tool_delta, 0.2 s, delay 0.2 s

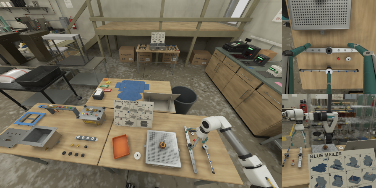R 437 841 310, 0 100 0, 60 0 80, 148, tips 0 -80 200, 70 41 200, -70 40 200. Base. Camera 982, 0 68 73, 100 1 0

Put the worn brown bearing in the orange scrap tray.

R552457416500500500466t500519500i485491500m516492500 B500500500
